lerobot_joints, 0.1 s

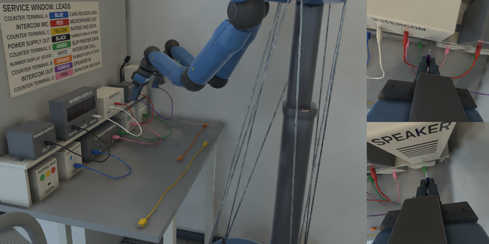R joints 29 23 95 11 -95 -23, 589 -448 210, 41 -2 -91, -5 -100 0, 10. L joints -42 40 66 -16 -87 37, 603 -172 210, 42 -1 -91, -5 -100 -1, 10. Torso joints 753. Base. Camera -14 1393 655, 22 -92 -32, -97 -24 1
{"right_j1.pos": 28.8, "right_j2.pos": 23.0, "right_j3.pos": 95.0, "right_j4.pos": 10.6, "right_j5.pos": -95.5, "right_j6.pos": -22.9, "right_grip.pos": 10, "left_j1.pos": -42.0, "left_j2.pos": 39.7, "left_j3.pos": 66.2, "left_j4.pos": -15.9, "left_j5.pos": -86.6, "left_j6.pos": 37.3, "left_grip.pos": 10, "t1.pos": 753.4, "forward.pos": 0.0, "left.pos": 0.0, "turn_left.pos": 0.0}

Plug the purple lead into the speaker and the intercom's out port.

{"right_j1.pos": 27.8, "right_j2.pos": 24.9, "right_j3.pos": 90.5, "right_j4.pos": 10.1, "right_j5.pos": -92.4, "right_j6.pos": -22.3, "right_grip.pos": 0, "left_j1.pos": -40.7, "left_j2.pos": 42.0, "left_j3.pos": 60.6, "left_j4.pos": -15.6, "left_j5.pos": -82.7, "left_j6.pos": 37.2, "left_grip.pos": 0, "t1.pos": 753.4, "forward.pos": 0.0, "left.pos": 0.0, "turn_left.pos": 0.0}
